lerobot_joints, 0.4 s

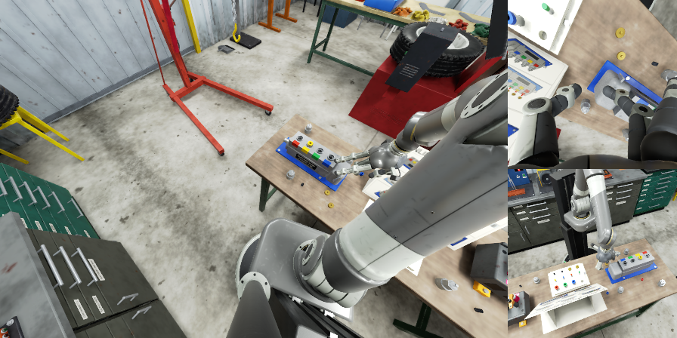R joints 12 18 -9 119 -7 52 -139, 486 -150 177, 0 3 -100, -17 99 3, 38, tips 0 -32 176, 30 125 157, 0 29 178, -30 125 157. Torso joints 818. Base. Camera 2 179 820, 46 17 -87, 35 -94 0
{"j1.pos": 12.3, "j2.pos": 17.9, "j3.pos": -9.2, "j4.pos": 118.6, "j5.pos": -7.3, "j6.pos": 52.1, "j7.pos": -139.2, "grip.pos": 25, "thumb_x.pos": 0.0, "thumb_y.pos": -31.7, "thumb_z.pos": 175.6, "index_x.pos": 30.3, "index_y.pos": 124.5, "index_z.pos": 157.1, "middle_x.pos": 0.0, "middle_y.pos": 29.4, "middle_z.pos": 177.8, "ring_x.pos": -30.3, "ring_y.pos": 124.5, "ring_z.pos": 157.1, "t1.pos": 818.4, "forward.pos": 0.0, "left.pos": 0.0, "turn_left.pos": 0.0}

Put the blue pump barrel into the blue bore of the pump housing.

{"j1.pos": 21.6, "j2.pos": 19.8, "j3.pos": -12.4, "j4.pos": 118.1, "j5.pos": -5.5, "j6.pos": 50.8, "j7.pos": -146.1, "grip.pos": 25, "thumb_x.pos": 0.0, "thumb_y.pos": -30.9, "thumb_z.pos": 175.5, "index_x.pos": 30.3, "index_y.pos": 124.6, "index_z.pos": 157.0, "middle_x.pos": 0.0, "middle_y.pos": 29.5, "middle_z.pos": 177.8, "ring_x.pos": -30.3, "ring_y.pos": 124.0, "ring_z.pos": 157.9, "t1.pos": 818.4, "forward.pos": 0.0, "left.pos": 0.0, "turn_left.pos": 0.0}
